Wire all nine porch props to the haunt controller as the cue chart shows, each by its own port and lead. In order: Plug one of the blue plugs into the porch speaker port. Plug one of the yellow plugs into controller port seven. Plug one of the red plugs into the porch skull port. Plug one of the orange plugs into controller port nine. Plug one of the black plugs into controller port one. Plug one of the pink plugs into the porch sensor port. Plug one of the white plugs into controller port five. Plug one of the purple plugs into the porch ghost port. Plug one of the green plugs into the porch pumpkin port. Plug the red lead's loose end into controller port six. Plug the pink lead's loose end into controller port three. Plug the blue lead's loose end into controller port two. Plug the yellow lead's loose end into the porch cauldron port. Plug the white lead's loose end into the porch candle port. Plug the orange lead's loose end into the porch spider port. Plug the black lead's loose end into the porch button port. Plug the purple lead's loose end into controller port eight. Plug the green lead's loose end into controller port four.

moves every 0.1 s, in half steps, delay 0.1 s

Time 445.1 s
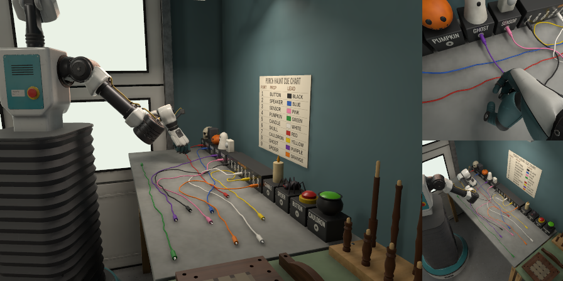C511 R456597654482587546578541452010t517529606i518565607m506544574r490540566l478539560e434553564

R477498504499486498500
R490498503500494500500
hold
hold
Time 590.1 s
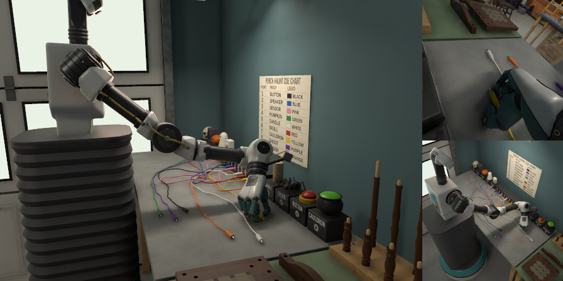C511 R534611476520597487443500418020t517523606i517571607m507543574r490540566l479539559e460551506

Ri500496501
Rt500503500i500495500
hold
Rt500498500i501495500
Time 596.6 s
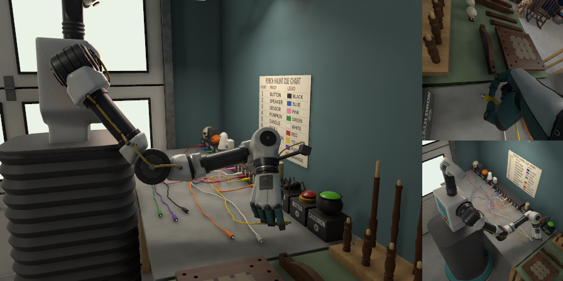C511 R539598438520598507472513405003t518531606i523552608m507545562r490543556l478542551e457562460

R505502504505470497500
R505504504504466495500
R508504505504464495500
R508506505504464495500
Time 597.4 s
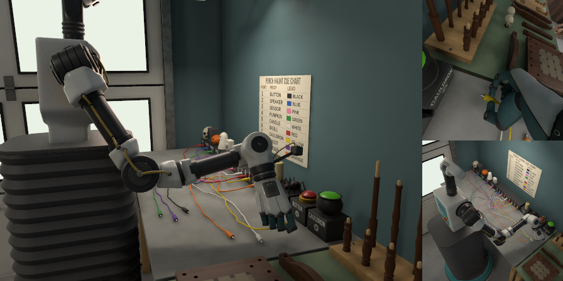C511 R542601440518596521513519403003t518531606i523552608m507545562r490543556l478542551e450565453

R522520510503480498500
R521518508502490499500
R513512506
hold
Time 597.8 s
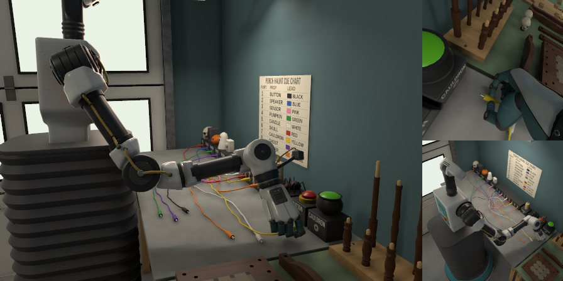C511 R547605441516595526528521406003t518531606i523552608m507545562r490543556l478542551e451565453

R498496501
hold
hold
R490492522488498496500
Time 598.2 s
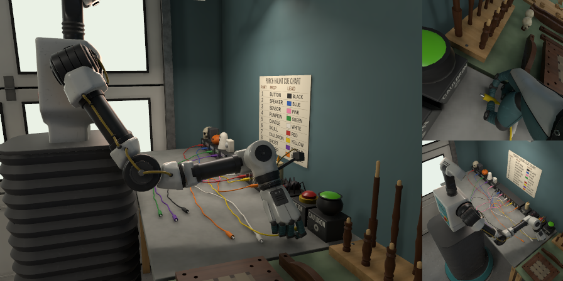C511 R547605441516595526528521406003t518531606i523552608m507545562r490543556l478542551e451564453

R482488544479500492500
R475488559472500489500t502503498
R477492556472500489500
R491506540481500492500
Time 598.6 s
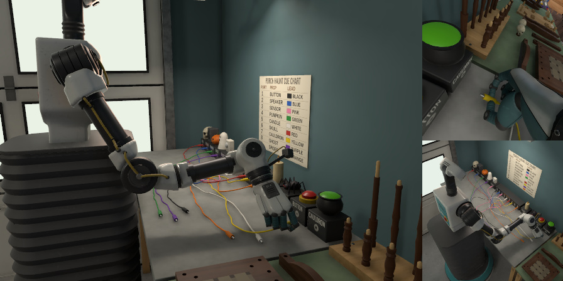C511 R544604449521597513529507404003t518531606i523552608m507545562r490543556l478542551e447568461

R507520524
R517524509
R516524504t501502498
R512516504
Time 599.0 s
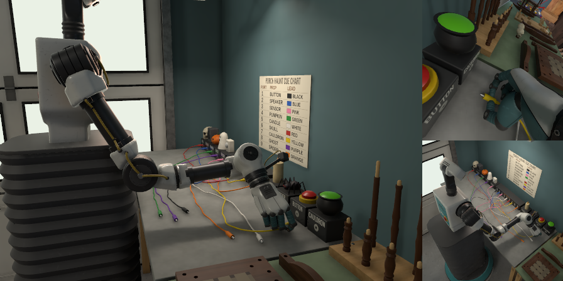C511 R545608453523597507529500404002t519531606i523552608m507545562r490543556l478542551e446569467

R510510505
hold
hold
Rt501503498i498491494
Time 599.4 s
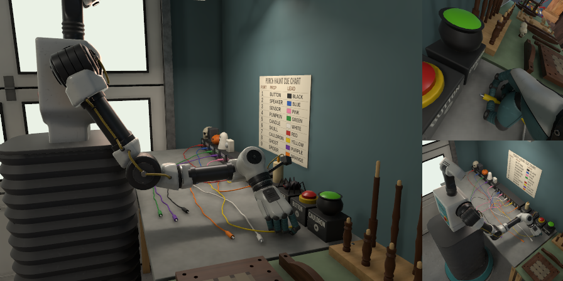C511 R547610453523597507529500404003t519531606i523552608m507545562r490543556l478542551e448567469

Rt501504498i498490493
Rt502505498i500489493
Rt501506497
Rt500504498i501492496
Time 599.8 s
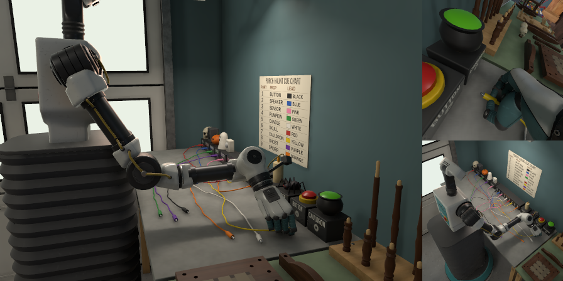C511 R548610453523597507529501404002t520532607i519552608m507545562r490543556l478542551e448567469

Rt499500499i501498499
Rt500497500i501501500
Rt500495500i501503499
R498500501t499492501i500509499m500499502r500499501l500499501
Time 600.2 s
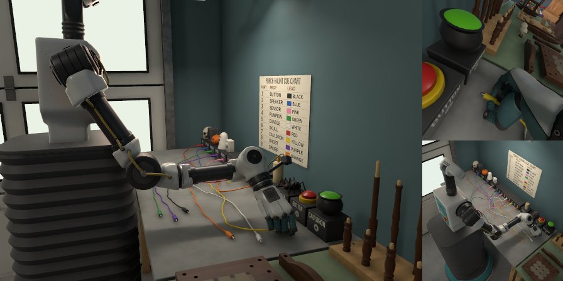C511 R548610453523597508529501404004t519531606i520554609m507545562r490543556l478542551e448567469

Rt498493501i498512499m500499506r500499502
Rt498495500i499511499r500499505l501498505
Rt498497500i499503500m499500506r500499504l501499503
Rt498498500i499499501m499500506r500499506l501499505
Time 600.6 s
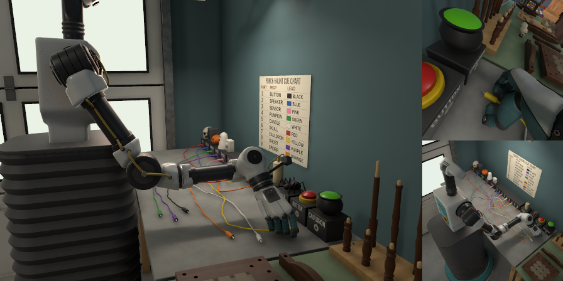C511 R548610453523597508529501404016t518524606i518566607m507544567r490542558l478540553e448567469

Rm500499505r500499505l500499504
Rt499500500i500498500r500499505l500499504
Rt500504500i500499500
Rm500500501
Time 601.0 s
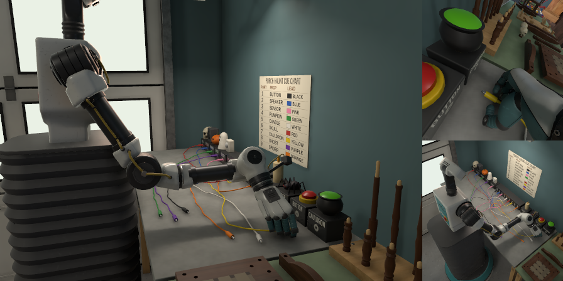C511 R548610453523597508529501404015t517524606i518564608m506543574r490540566l478539559e448567469

Rt501504500
Rt500501500i500498499
Rt501505499i501494498m500500498r500501498l501501498
Rt501509497i502490496m500500497r500500497
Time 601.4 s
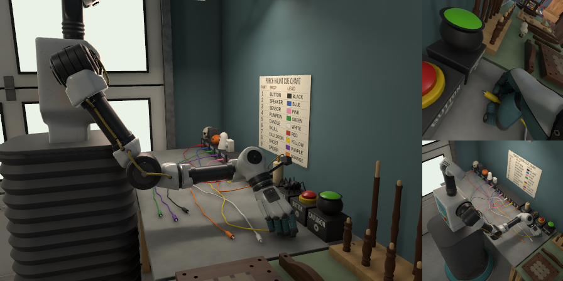C511 R548611453523597508529501404011t517527606i518563607m506543574r490540566l478539559e448567469

Rt501511497i502491496m500500497r500500497l501500497
Rt500498502i499506502m500500502r500500502l500500502
R501496502i498509503m500500502r500500502l500500502
R501498502t500494502i498509503m500500502l500500502
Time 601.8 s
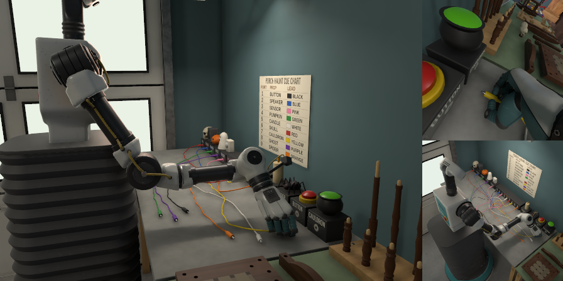C511 R548611453523597507529501404004t518533605i519560606m507543573r490540565l479539558e448567469

R501500502t499495502i499503501
hold
hold
Ri500500501
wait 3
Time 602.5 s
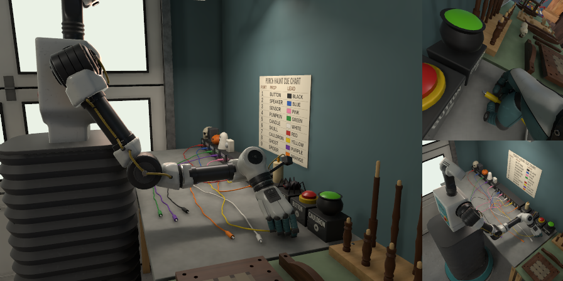C511 R548610453523597507529500404009t517529606i518564608m507543574r490540566l479539559e449567469

Ri500500501
hold
hold
hold
hold
Rt500499501
Ri499500500
hold
Ri500499500
hold
hold
Rt500499501
hold
hold
hold
hold
hold
hold
Rt501499500
hold
hold
hold
Ri500501500
Rt500501500
hold
hold
Rt499500500i499500501
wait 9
Ri499501501
hold
hold
hold
Ri499501502
hold
hold
Rt500500501
R497502502500500500500
hold
hold
hold
R497492502i499501501
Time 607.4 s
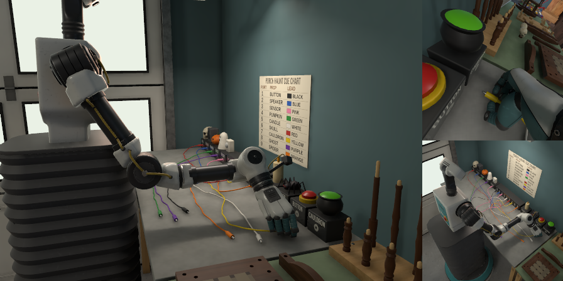C511 R548610453524597507529500404008t517530606i518564608m507543574r490540566l479539559e449567469

R497480502
R498468501
R498462501i500500499
R498466492504500500500i500499499
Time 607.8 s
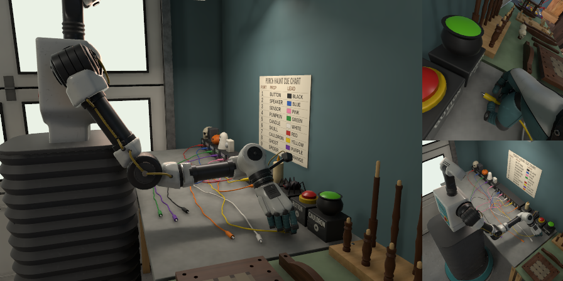C511 R548608453523597507529500404009t517530607i517565609m507543574r490540566l479539559e449567469

R497472479511500503500i500499499
R497482455520500507500
R497488441528500509500
R498502445526500508500
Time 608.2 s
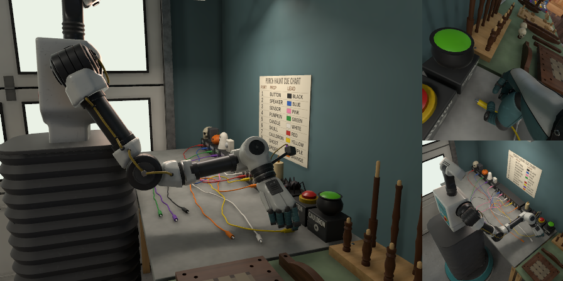C511 R548603448521597516528510405009t517530607i518564608m507543574r490540566l479539559e450566464

R498514466516500504500
R497516488508500502500
hold
hold
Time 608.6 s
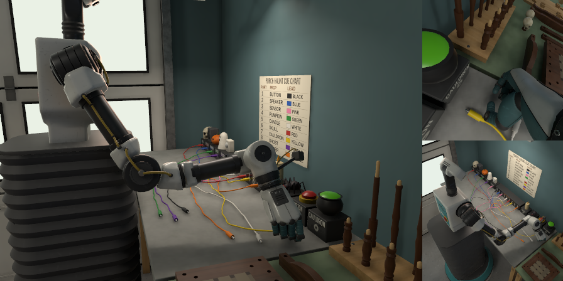C511 R548606442518595527528521406009t517530607i518564608m507543574r490540566l479539559e451565454

hold
hold
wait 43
R498496504497500499500t500499500
R498496524489502497500
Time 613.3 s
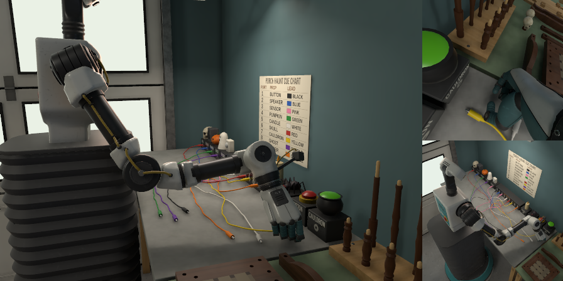C511 R548606442518595527528521406009t517530607i518564608m507543574r490540566l479539559e451565454

R500498547478504494500
R499498561473506493500
R500502558473506493500
R499512538480504493500
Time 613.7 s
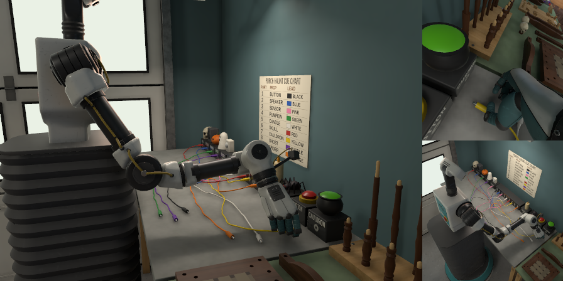C511 R548606449521597515526509404010t517529607i518564608m507543574r490540566l479539559e450566463

R499522517
R498522504
R497518502
R498508501
